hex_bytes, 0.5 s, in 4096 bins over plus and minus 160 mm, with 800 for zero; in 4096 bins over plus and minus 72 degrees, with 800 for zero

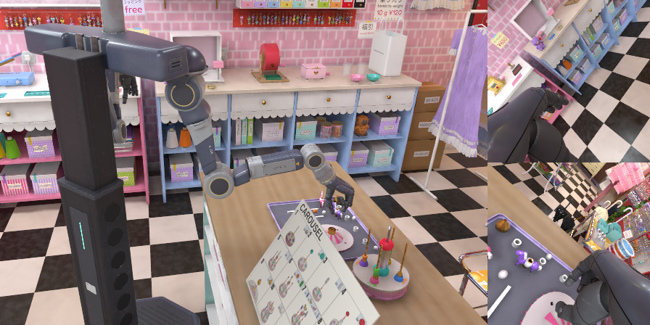R 341 772 1225, 2 100 -7, 97 -1 22, 14, tips 15 26 124, 15 68 126, 6 43 74, -10 40 66, -21 39 60. L -469 569 1752, 0 100 -1, -16 -1 -99, 96, tips 15 12 123, 21 -106 124, 4 -106 125, -13 -107 122, -28 -104 102. Base. Camera 858, 1 44 90, 100 -3 0

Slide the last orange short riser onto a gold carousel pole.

C2E6E791F8059F580ED998008008008008008008008008008008008008008008007FC7FF801800800800000800800800800800800800800800800800800800800800800800800
